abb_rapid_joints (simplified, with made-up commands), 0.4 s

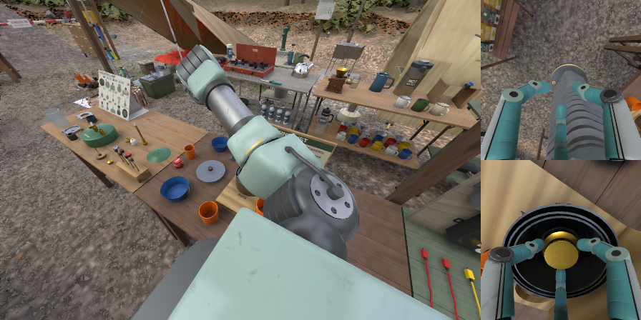R joints 109 23 135 117 87 42 122, 264 -509 81, 0 0 -100, -1 -100 0, 60, tips 0 -38 146, 33 19 146, -33 19 146. L joints 120 68 -93 123 -114 131 -19, 353 330 383, 0 0 -100, 86 -50 0, 40, tips 0 28 147, 24 -14 147, -24 -14 147. Torso joints 415. Base. Head -59 45. Camera 67 -69 673, 36 -61 -71, -86 -51 0
T_ROB_R: MoveAbsJ [109.1,23.2,135.0,117.4,87.3,41.9,122.4], v10, fine, tool0;
T_ROB_R: g_MoveTo 59.8;
T_ROB_R: Set_thumb [0.0,-38.1,146.1];
T_ROB_R: Set_index [32.9,18.5,146.0];
T_ROB_R: Set_middle [-32.8,18.7,146.1];
T_ROB_L: MoveAbsJ [120.0,67.5,-92.9,123.4,-114.2,131.2,-19.4], v10, fine, tool0;
T_ROB_L: g_MoveTo 39.9;
T_ROB_L: Set_thumb [0.0,27.9,146.7];
T_ROB_L: Set_index [24.2,-13.8,146.5];
T_ROB_L: Set_middle [-24.3,-13.8,146.7];
Set_torso [415.1];
Set_base [0.0,0.0,0.0];
Set_head [-59.0,45.1];

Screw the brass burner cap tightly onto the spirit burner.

T_ROB_R: MoveAbsJ [110.1,24.4,136.0,117.3,88.1,39.6,65.0], v20, fine, tool0;
T_ROB_R: g_MoveTo 61.2;
T_ROB_R: Set_thumb [0.0,-39.2,147.1];
T_ROB_R: Set_index [33.8,19.4,147.0];
T_ROB_R: Set_middle [-33.4,19.1,146.9];
T_ROB_L: g_MoveTo 40.4;
T_ROB_L: Set_thumb [0.0,27.5,146.7];
T_ROB_L: Set_index [24.3,-14.3,147.1];
T_ROB_L: Set_middle [-24.5,-14.0,147.1];
Set_base [0.1,0.1,0.0];
